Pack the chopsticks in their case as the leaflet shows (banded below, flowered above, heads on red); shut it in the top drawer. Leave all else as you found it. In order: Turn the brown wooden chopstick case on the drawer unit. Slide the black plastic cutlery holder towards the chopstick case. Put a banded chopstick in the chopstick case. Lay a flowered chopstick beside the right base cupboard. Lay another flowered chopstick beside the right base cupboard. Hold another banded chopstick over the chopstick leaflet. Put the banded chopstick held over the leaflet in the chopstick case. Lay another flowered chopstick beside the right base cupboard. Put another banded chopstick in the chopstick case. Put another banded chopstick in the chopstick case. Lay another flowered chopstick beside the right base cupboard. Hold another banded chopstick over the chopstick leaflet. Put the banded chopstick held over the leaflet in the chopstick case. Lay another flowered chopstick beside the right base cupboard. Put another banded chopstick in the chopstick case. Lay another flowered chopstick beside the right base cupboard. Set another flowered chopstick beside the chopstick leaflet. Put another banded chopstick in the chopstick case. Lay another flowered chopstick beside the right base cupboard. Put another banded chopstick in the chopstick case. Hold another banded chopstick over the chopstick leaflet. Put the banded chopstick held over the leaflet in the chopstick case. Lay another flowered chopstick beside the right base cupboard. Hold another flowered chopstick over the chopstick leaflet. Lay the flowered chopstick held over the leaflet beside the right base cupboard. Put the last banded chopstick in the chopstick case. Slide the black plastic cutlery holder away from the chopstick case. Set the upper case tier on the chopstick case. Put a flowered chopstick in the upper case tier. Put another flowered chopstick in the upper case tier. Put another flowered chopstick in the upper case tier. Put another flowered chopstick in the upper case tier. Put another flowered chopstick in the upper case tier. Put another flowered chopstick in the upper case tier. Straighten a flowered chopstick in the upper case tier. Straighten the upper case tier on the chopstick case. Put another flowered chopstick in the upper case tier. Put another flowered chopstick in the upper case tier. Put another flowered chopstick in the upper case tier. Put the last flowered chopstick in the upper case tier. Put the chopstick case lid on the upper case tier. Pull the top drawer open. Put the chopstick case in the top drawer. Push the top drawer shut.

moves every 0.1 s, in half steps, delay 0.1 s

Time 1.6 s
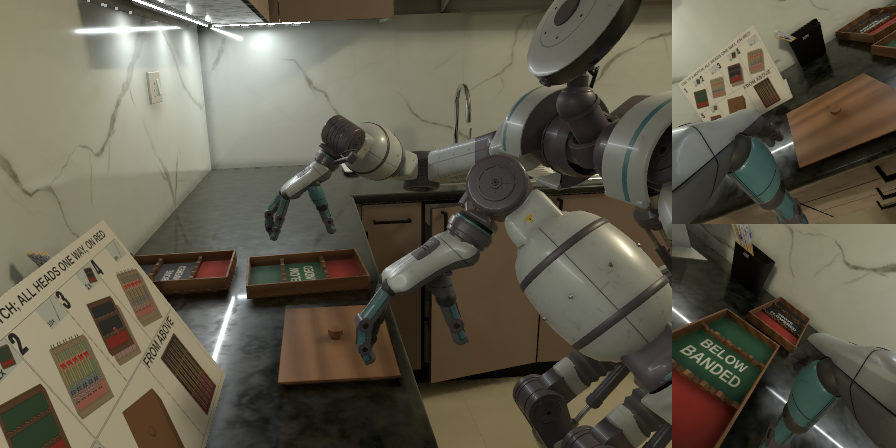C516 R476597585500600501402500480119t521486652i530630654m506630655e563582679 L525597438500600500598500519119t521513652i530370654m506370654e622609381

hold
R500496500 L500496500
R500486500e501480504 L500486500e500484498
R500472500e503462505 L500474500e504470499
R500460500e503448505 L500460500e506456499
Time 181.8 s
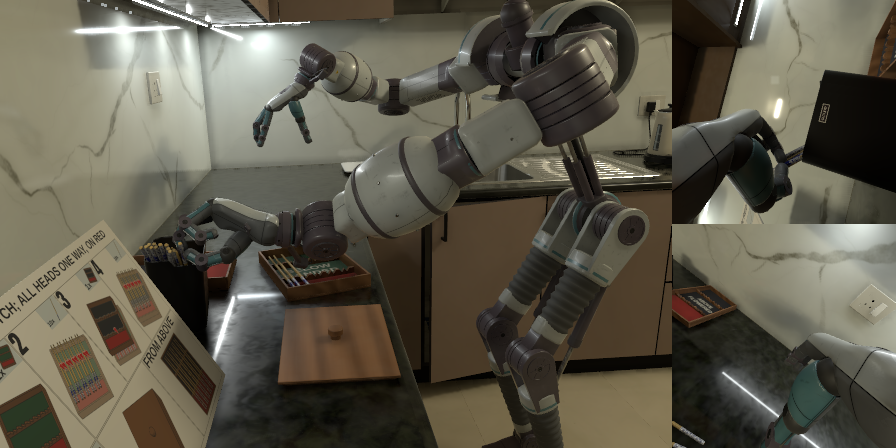C516 R460553674500600501402500482119t521486652i530630654m506630654e551531768 L431573478423535447561566455000t524452633i528432636m508446584e583512460

L513452451502494494500
L514446449502494494500
L512456455502494494500
L510464466502496494500e523474491
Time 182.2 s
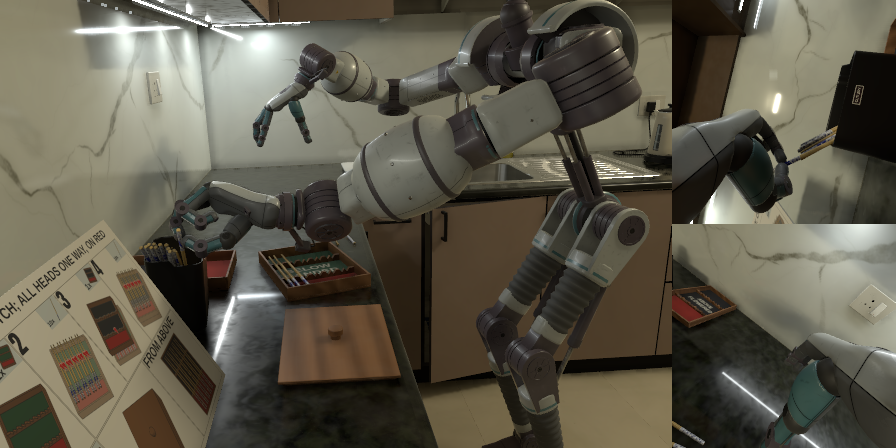C516 R460553674500600501402500482119t521486652i530630654m506630654e551531768 L434563469426539445565564458000t524452633i528432636m508445581e590507456

L506474476
L505480482501498498500
L503492488
L500492493501498498500
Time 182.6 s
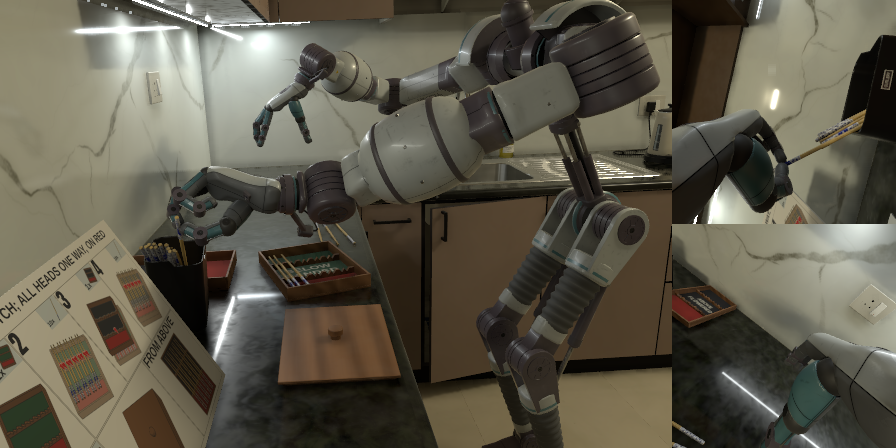C516 R460553674500600501402501482119t521486652i530630654m506630654e551531768 L436558463429541444567562460000t524453633i528432636m508445581e594503455

L500496496
hold
hold
hold
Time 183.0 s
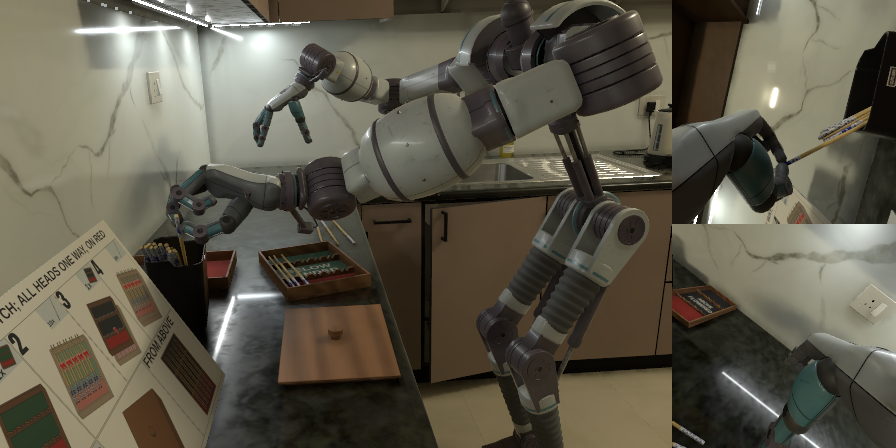C516 R460553674500600501402500482119t521486652i530630654m506630654e551531768 L436557462429542443568562461000t524453633i528432636m508445581e595503454

L506472476499496497500
L512446448500494493500
L516428434502492489500e536458488
L519430438504492491500e533460490
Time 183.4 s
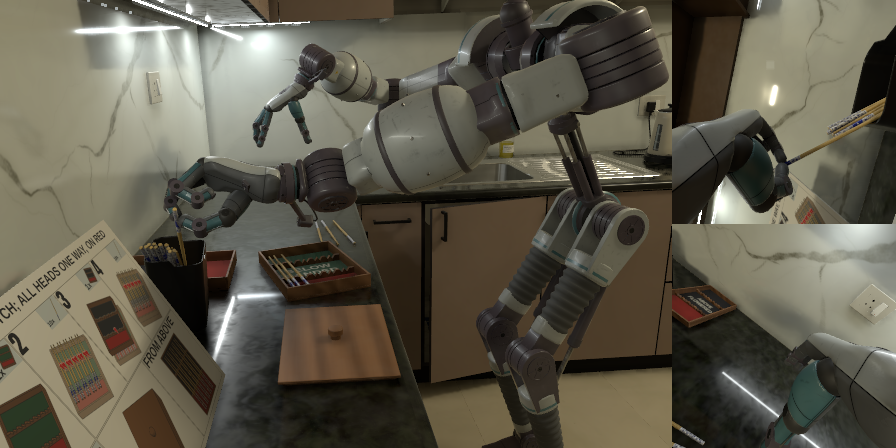C516 R460553674500600501402501482119t521486652i530630654m506630654e551531768 L437551457432543441570560463000t524453633i528432636m508445581e598500453

L516430439502494494500e534466491
L514432438502496497500e533472493
L514444445
L511454457
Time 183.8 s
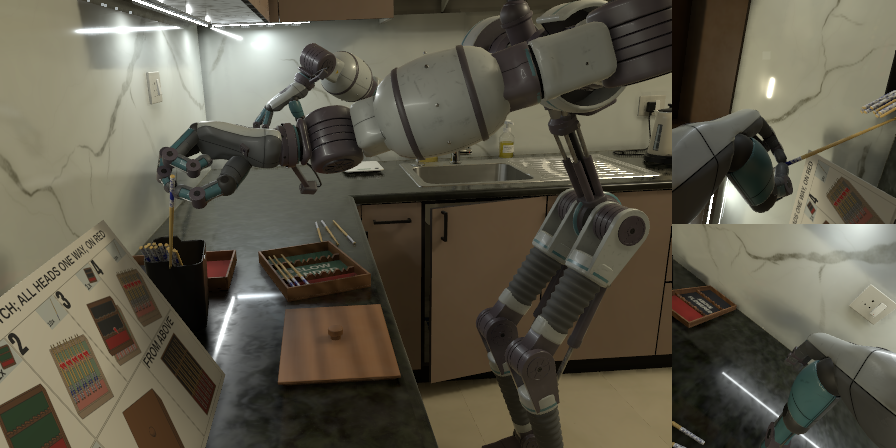C516 R460553674500600501402500482119t521486652i530630654m506630654e551531768 L441537444436547439575557467000t525452633i528432636m508445581e605493451

L509470468
L505476477
L503484488
L502490494
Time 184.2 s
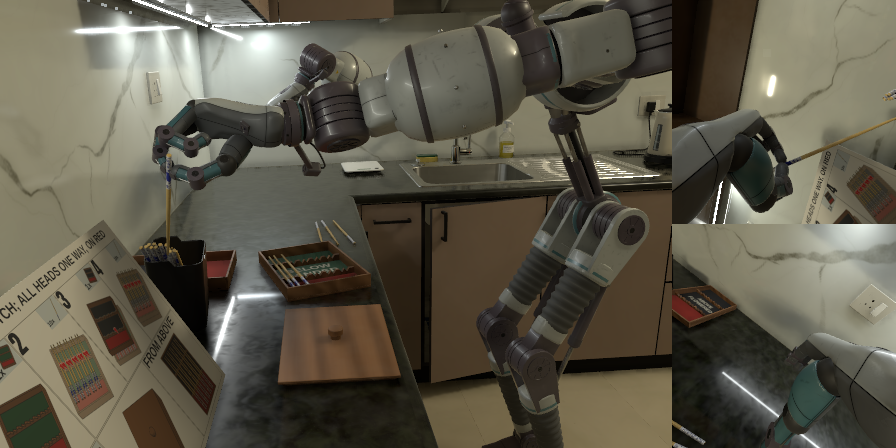C516 R460553674500600501402500482119t521486652i530630654m506630654e551531768 L443530436437548439575558467000t525452633i528432636m508445581e609492451

L500496496
hold
hold
hold
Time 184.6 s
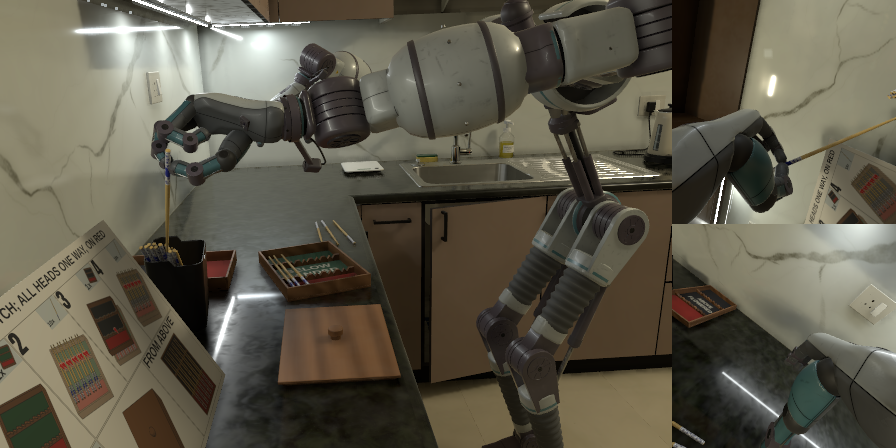C516 R460553674500600501402500482119t521486652i530630654m506630654e551531768 L443528435437548439575558467000t525452633i528432636m508445581e609491450

L516474530511498498500
L536450559525496495500
L545436577532494495500
L549446579536494492500
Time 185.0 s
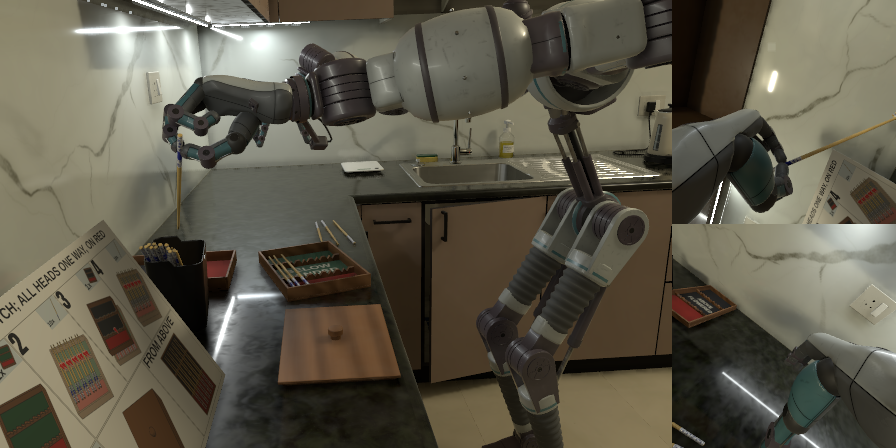C516 R459553674500600501402501482119t521486652i530630654m506630654e551531768 L447522443439556444576559475000t525452633i528432636m508445581e613488450

L546458580535494490500
L544468579534494488500e527500496
L543480578535494487500e518504498
L545488577534492484500e512492500
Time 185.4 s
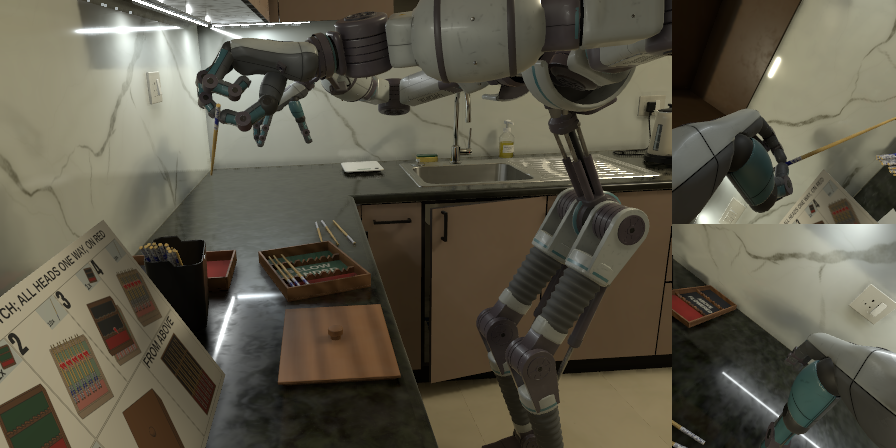C516 R460553674500600501402501482119t521486652i530630654m506630654e551531768 L457515460445571457581558493000t525452633i528432636m508445581e620485449

L544494579533492483500
L545506582533492483500
L544518579531492482500
L543528578530492479500
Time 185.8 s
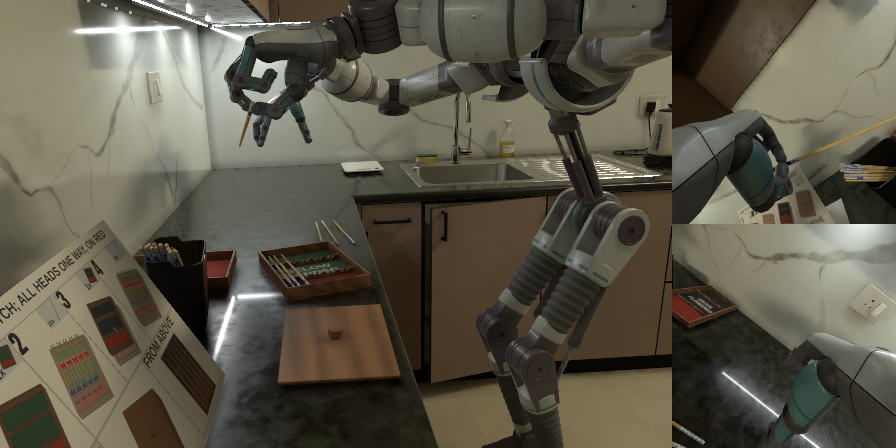C516 R460553674500600501402500482119t521486652i530630654m506630654e551531768 L468515477455585473587549510000t525452633i528432636m508445581e622484449

L541538577529492478500
L540546574527490477500e486486503
L540554571525490476500e483484504
L538558570525492476500e477486506
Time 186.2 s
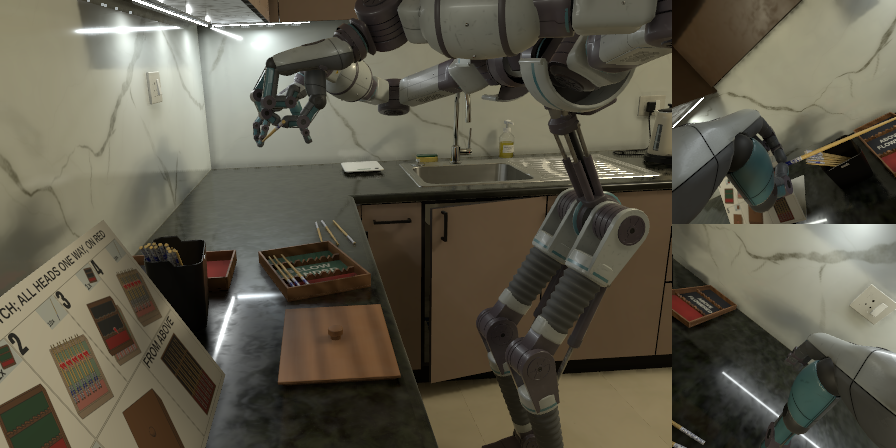C516 R460553674500600501402500482119t521486652i530630654m506630654e551531768 L477524493470595488592532523000t525452633i528432636m508445581e620483449

L536566566522494476500
L534568562520494477500
L533572559518494476500
L531576558518494476500
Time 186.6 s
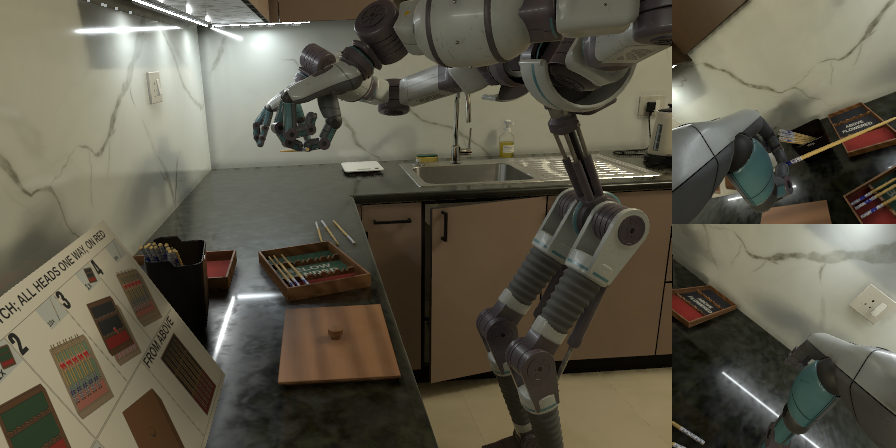C516 R460553674500600501402500482119t521486652i530630654m506630654e551531768 L485538507486599502594513532000t525452633i528432636m508445581e616482450

L531578556517494478500e467498507
L529580555515494477500e465498506
L528582552514496478500e460500510
L527586551514496478500e459508509
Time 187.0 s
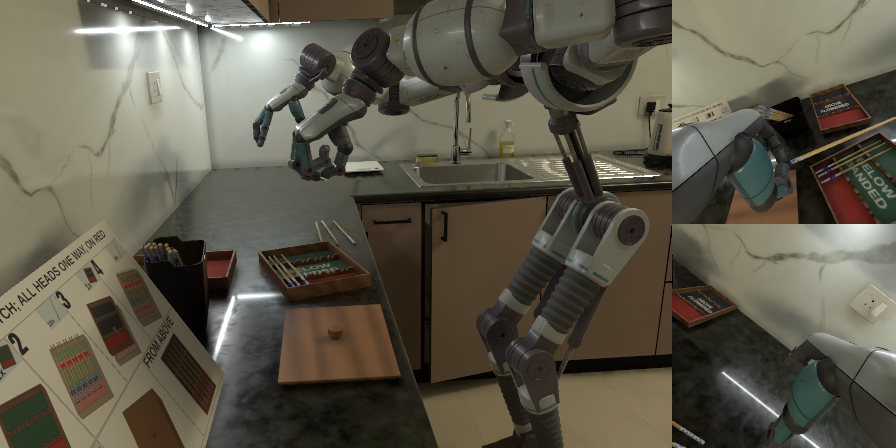C516 R460553674500600501402500482119t521486652i530630654m506630654e551531768 L492554519502599513593494536000t525452633i528432636m508445581e609482452

L526586548511496479500e455510511
L524586547510496480500e456510509
L526590545510496480500e454514513
L524588544510496480500e450516515
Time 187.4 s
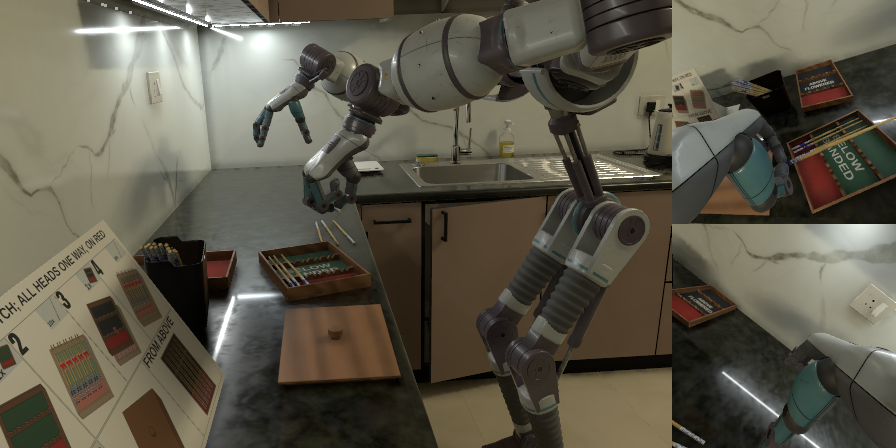C516 R460553674500600501402501482119t521486652i530630654m506630654e551531768 L498573530516597521590477538000t525452633i528432636m508445581e600483454

L524590544509498479500e446520517
L524590544509498479500e450528515
L521582537508498484500e453522517
L518574531507496485500
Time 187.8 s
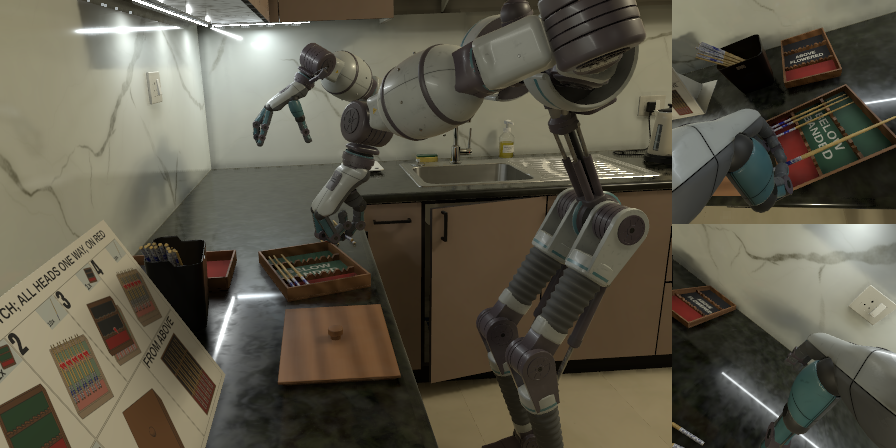C516 R460552674500600501402500482119t521486652i530630654m506630654e551530768 L504591539529592527585462537000t525452633i528432636m508445581e589488457

L510548518
L503526507501500498500
L502514501
L501510498
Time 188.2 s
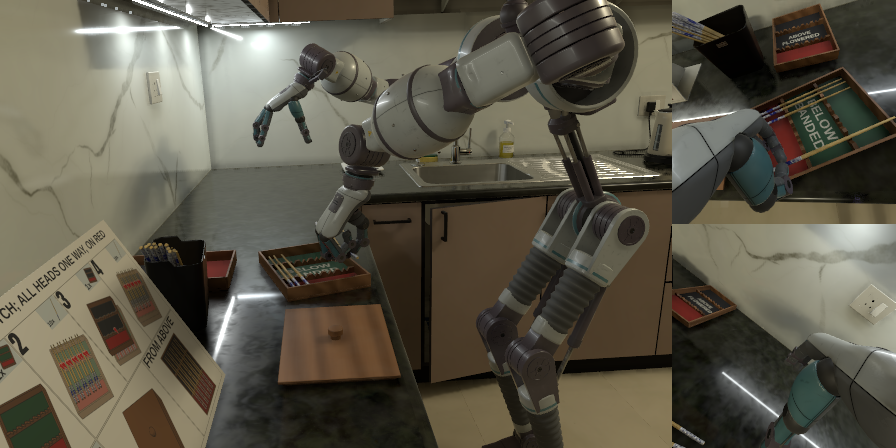C516 R460553674500600501402500482119t521486652i530630654m506630654e551531768 L506600542533590529582457537000t525452633i528432636m508445581e583491459

hold
hold
L500500500
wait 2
L502520501497502498500e490520505
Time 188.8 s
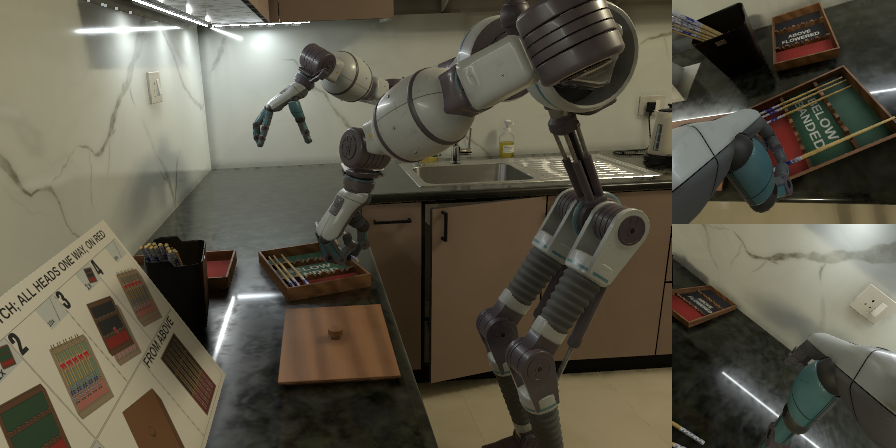C516 R460553674500600501402500482119t521486652i530630654m506630654e551531768 L506601542533590529582457537000t525452633i528432636m508445581e583492459

L503538502493502496500e484534506
L503538502e488530504
L500522500497500501500
L500514500
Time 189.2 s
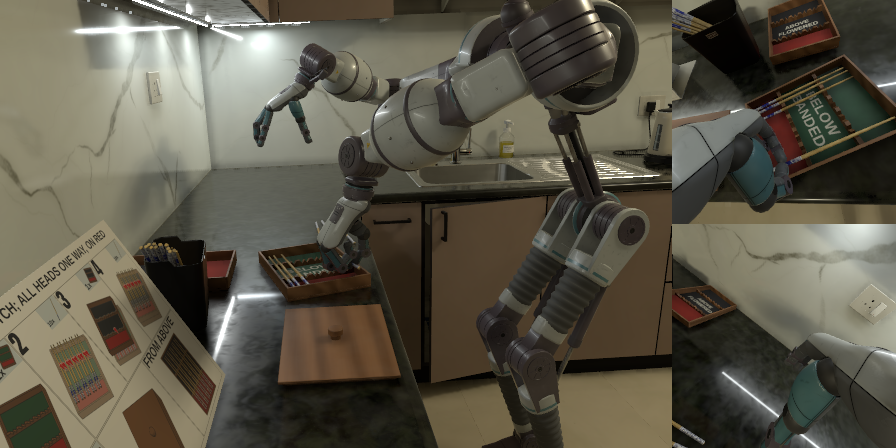C516 R460553674500600501402501482119t521486652i530630654m506630654e551531768 L506607542535590527582457538000t525452633i528432636m508445581e581497460

L500512500
hold
hold
L500500500
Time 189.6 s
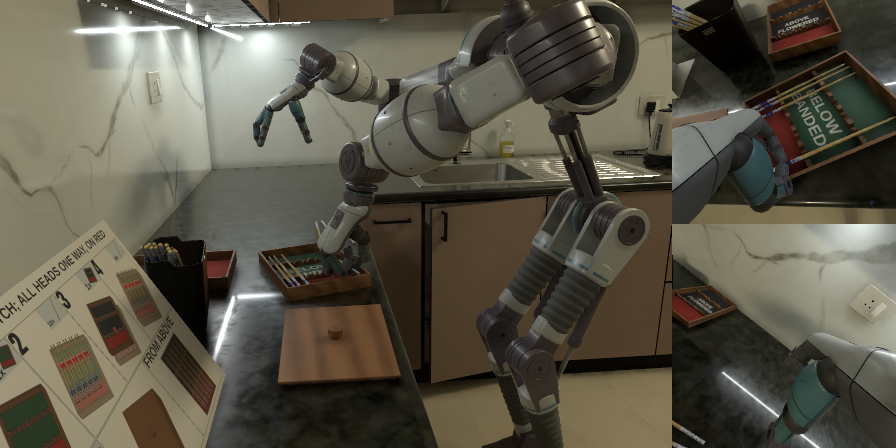C516 R460553674500600501402500482119t521486652i530630654m506630654e551531768 L506609542535590526582457538000t525452633i528432636m508445581e580498461

hold
Li500502499
Lt500499500i500501500
Lt500501500i500499500
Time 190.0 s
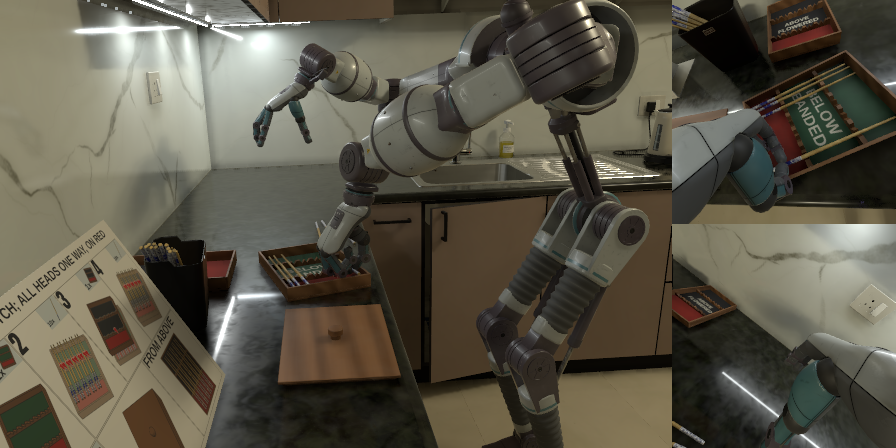C516 R460553674500600501402500482119t521486652i530630654m506630654e551531768 L506609542535590526582457538000t525452633i528432636m508445581e580498460

hold
Lt500502500i500499500
Lt500503500i500497500m500500502
Lt500505500i499494500m500501507
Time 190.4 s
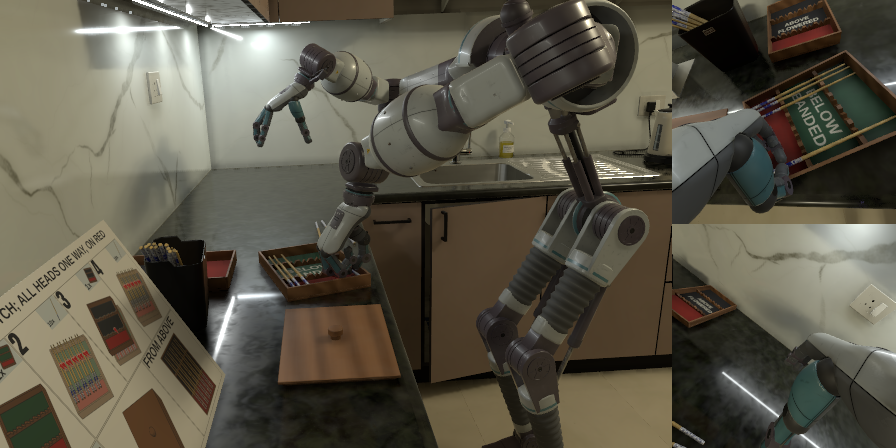C516 R460553674500600501402500482119t521486652i530630654m506630654e551531768 L506609542535590526582457538000t524454633i528431636m508445581e580498460

Lm500500508
Lm500500507
Lm500500505
L500498500m500500503
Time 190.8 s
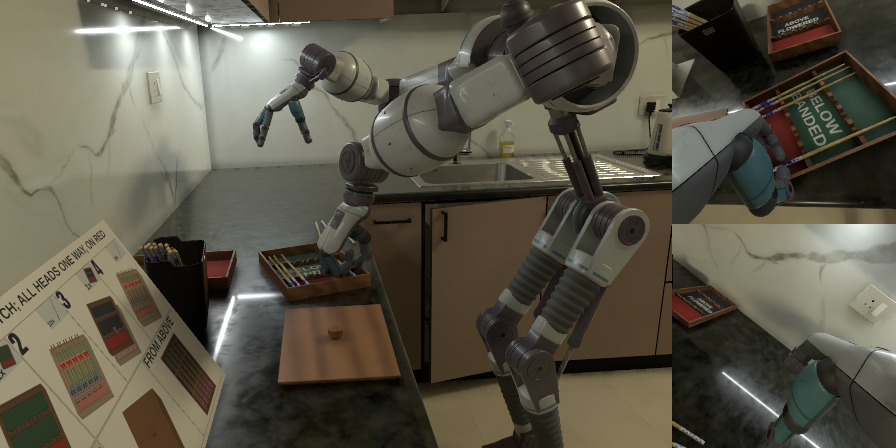C516 R460553674500600501402500482119t521486652i530630654m506630654e551531768 L506609542535590526582457538002t524458633i527425636m508446590e580498460

L498486499m500500502
L497470498
L497450498m500500501
L494438494499502502500e516472494
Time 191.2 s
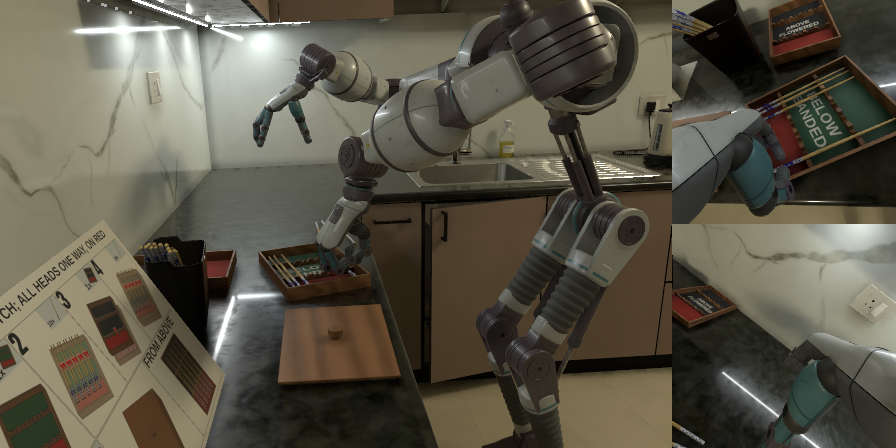C516 R460553674500600501402500482119t521486652i530630654m506630654e551531768 L506605542535590526582457538002t524458633i527425636m508446592e581497460

L477436473493506507500e515466495
L457438453487512513500
L444438440482514517500
L440438438481514519500
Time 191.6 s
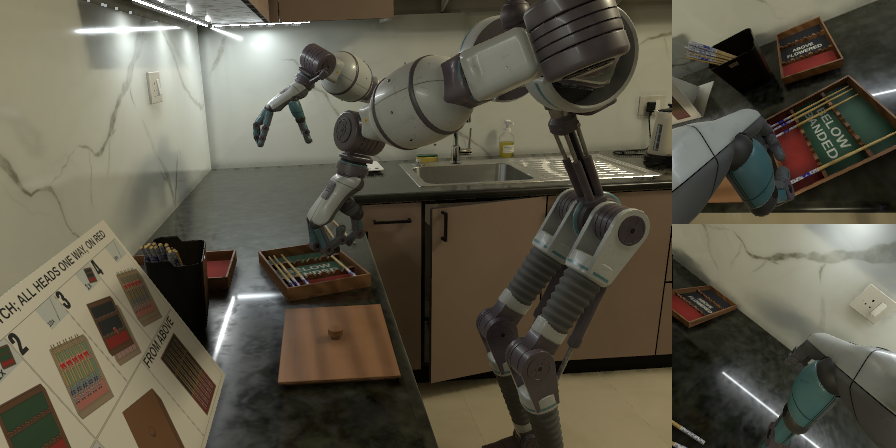C516 R460553674500600501402500482119t521486652i530630654m506630654e551531768 L500592535530594519587465536002t524458633i527425636m508446593e585491459

L441442436479512517500e510472499
L441444436477512516500
L440442438477512516500
L441448436477512516500
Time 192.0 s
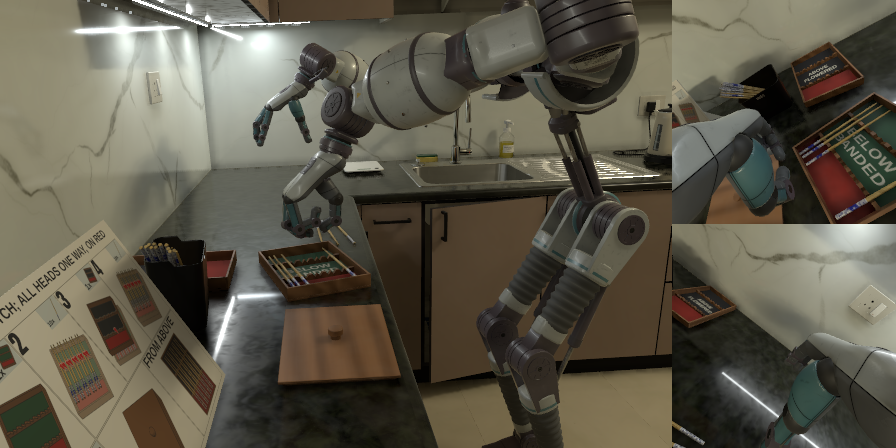C516 R460553674500600501402500482119t521486652i530630654m506630654e551530768 L487580521519598502593482531002t524458633i527425636m508446593e587486458

L440446435476512515500
L440446435474512514500e498478503
L439446436474512514500e496476507
L439448436474512514500e494480506
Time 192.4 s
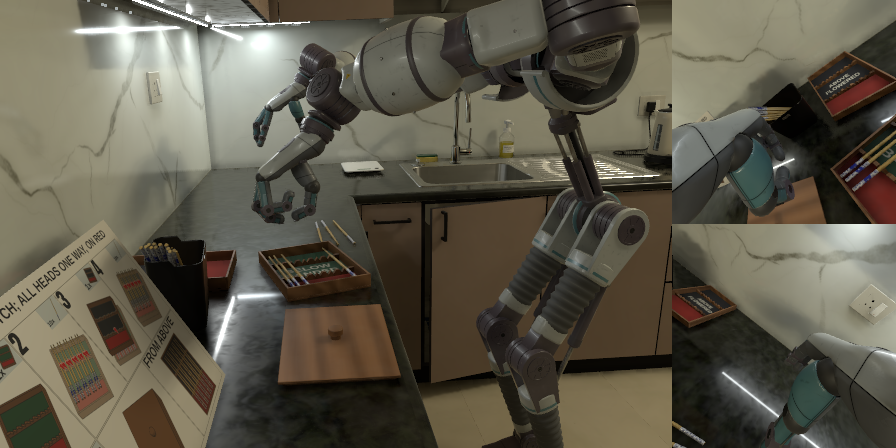C516 R460553674500600501402500482119t521486652i530630654m506630654e551531768 L474569507508598484597496525002t524458633i527425636m508446593e588483458

L438450434472512513500e494484506
L439450432471510515500e491488506
L439456432471510512500e487486508
L436454433471510512500
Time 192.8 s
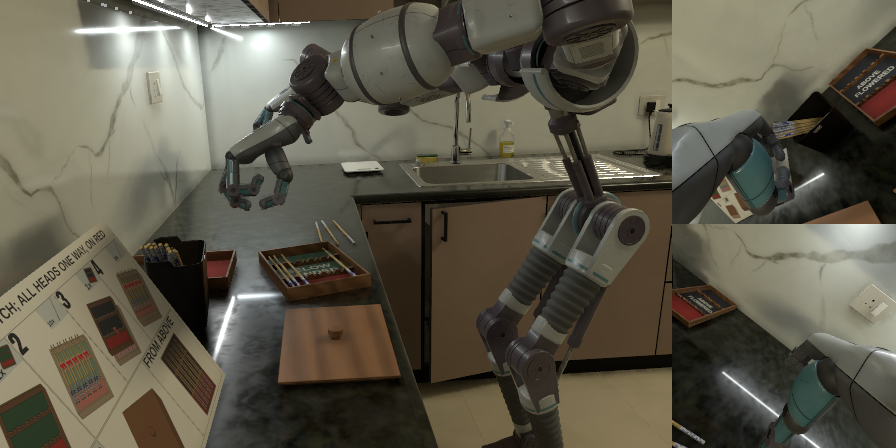C516 R460553674500600501402501482119t521486652i530630654m506630654e551531768 L461558492497594465598509517002t524458633i527425636m508446593e586479460

L435456434469510511500
L438460434467508510500
L436460433467508510500
L438462434467508510500e475512510
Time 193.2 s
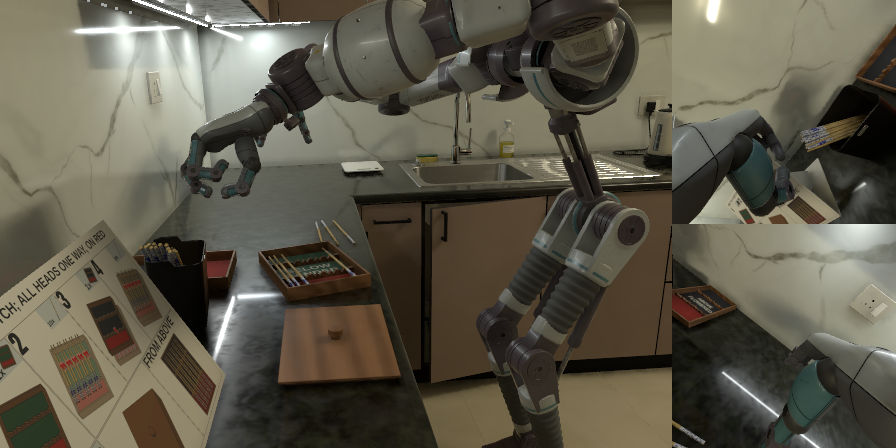C516 R460553674500600501402500482119t521486652i530630654m506630654e551531768 L447548478488584447598518507002t524458633i527425636m508446593e582477462

L445468441471506508500e478514507
L457478453477504506500
L467480467482502505500
L479490477486502503500
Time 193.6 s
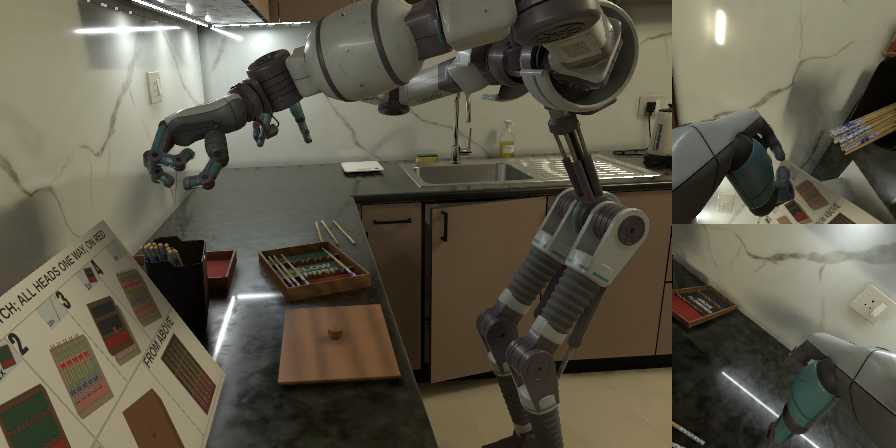C516 R460553674500600501402500482119t521486652i530630654m506630654e551531768 L436541465483572433597523500002t524458633i527425636m508446593e578478464

L485494486
L492498490496502502500
L496498495
hold
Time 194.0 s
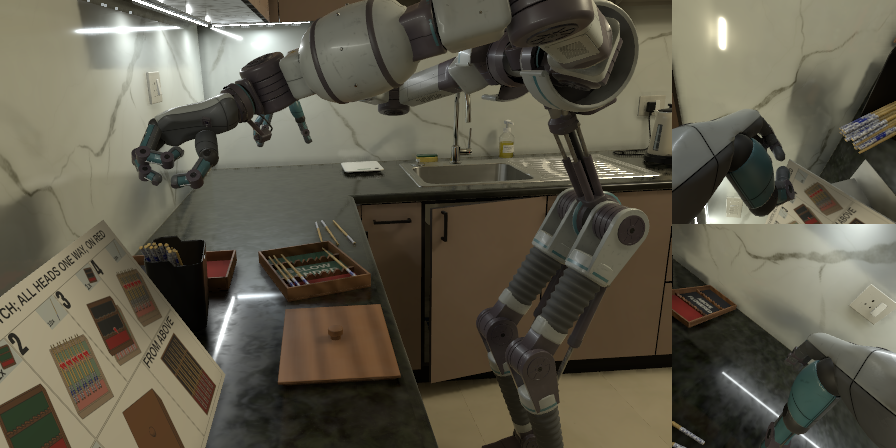C516 R460553674500600501402500482119t521486652i530630654m506630654e551531768 L433540462481568429597524498002t524458633i527425636m508446593e576479465

hold
hold
L489522524501492491500
L478544545503484485500e429492547
L468554560503482481500e413496560
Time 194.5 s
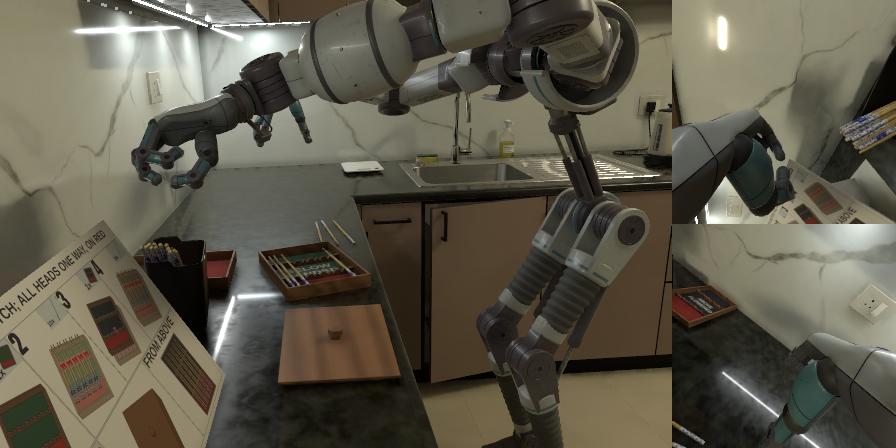C516 R460552674500600501402500482119t521486652i530630654m506630654e551531768 L433541463483569429597523500002t524458633i527425636m508446593e574479466

L467550558503480481500
L476546551502484482500
L481534540501488487500
L487524527502490489500
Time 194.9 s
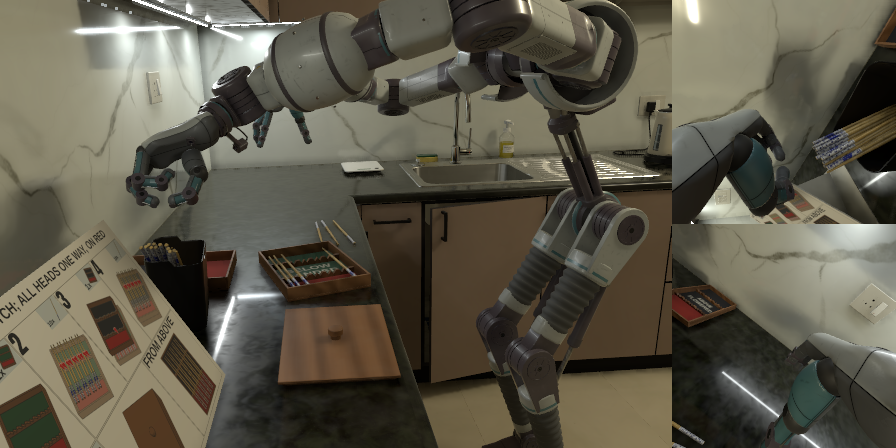C516 R459553674501600501402501482119t521486652i530630654m506630654e551531768 L427552475502571430599510512002t524458633i527425636m508446593e557480478

L491518518502492494500
L494512513500496496500
L497508508
L498500503
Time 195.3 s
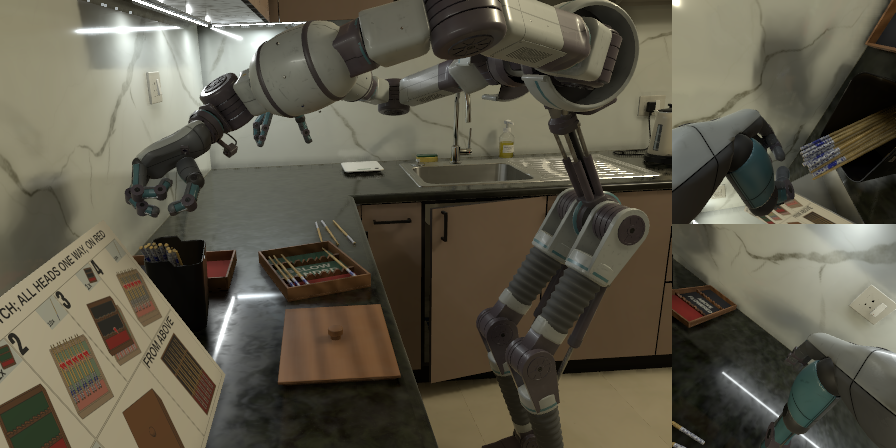C516 R460553674500600501402500482119t521486652i530630654m506630654e551531768 L426556479510572431598504518002t524458633i527425636m508446593e550482484

hold
hold
hold
L506508502498510511500t500498500i500502500e520498480
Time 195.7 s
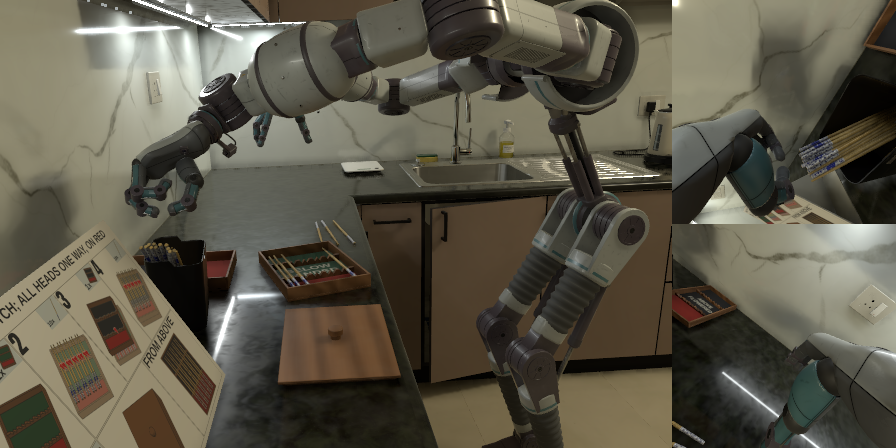C516 R460553674500600501402500482119t521486652i530630654m506630654e551531768 L426556480510572431598504518002t524458633i527425636m508446593e550482485

L514518504497520519500t500499500i500502499e541504460
L521524504495526526500t500497499i500504498m500500497e553514448
L519520503497526527500t500501500i500501500m500500501e554520449
L518524505497526527500t500499499i500502499m500500499e552528453
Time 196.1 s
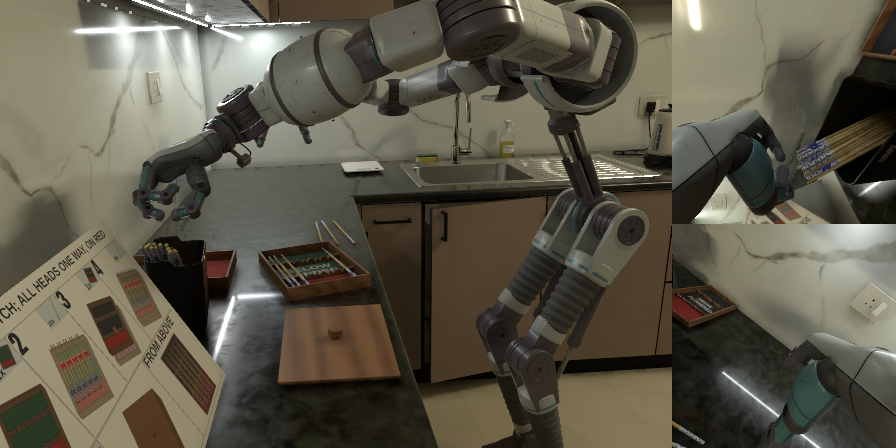C516 R460553674500600501402500482119t521486652i530630654m506630654e551531768 L427558481494570429599515506000t525457633i527427635m508446592e556483478

L516526505495528526500t500500501i500500501m500500502e554534454
L516526505495528526500t500499500i500501500e552540457
L517526504495528526500t500497499i500502499m500500498e552540460
L518524502496528528500t500499500i500499500m500500501e553544463
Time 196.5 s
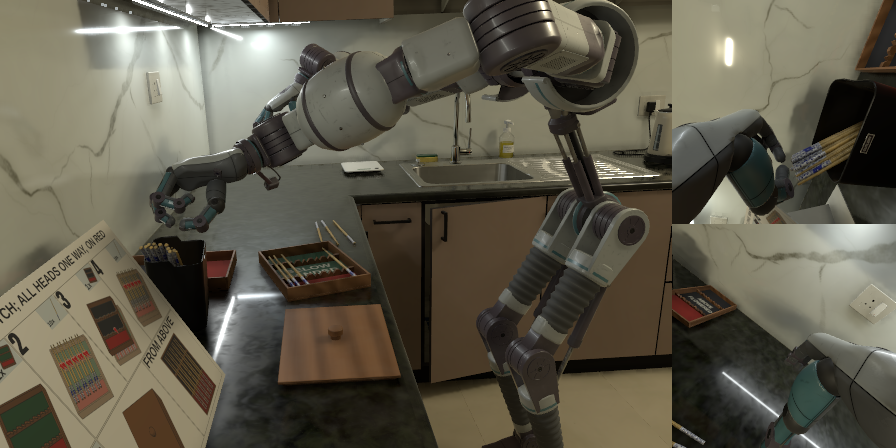C516 R460553674500600501402501482119t521486652i530630654m506630654e551531768 L429563482468565431594533487000t525456633i527428635m509446592e567489469

L518526502496528528500i500499501m500500501
L516524501497526527500i500499501
L515528503495528526500
L515528503494528527500
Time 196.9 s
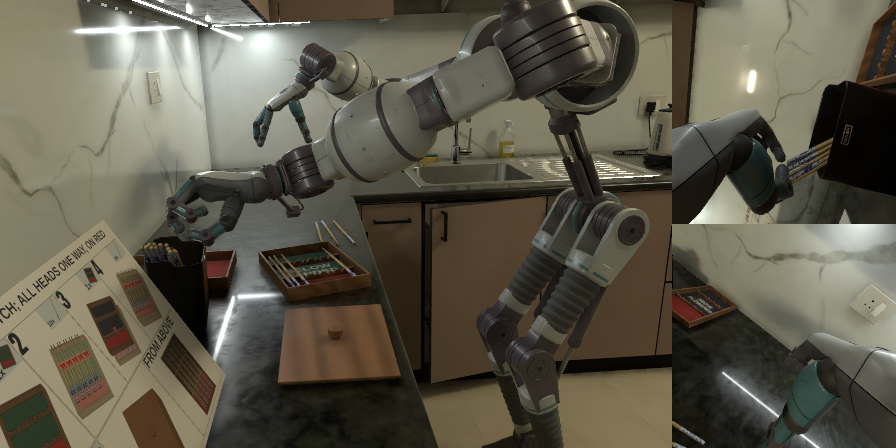C516 R460553674500600501402500482119t521486652i530630654m506630654e551531768 L432567483444555437582549470000t525455633i527428636m509446593e577498462

L516526501494528527500
L511524498496524524500e525540490
L503522495497520519500
L491520492497512512500
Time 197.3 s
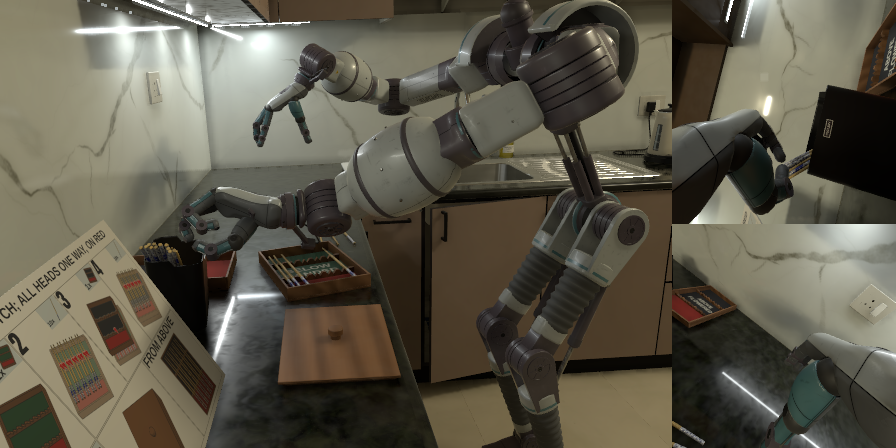C516 R460553674500600501402500482119t521486652i530630654m506630654e551531768 L434571484426542448566560455000t525455633i527428635m509446593e584508459

L486520489500506504500
L478512486
L481512485
L488508492
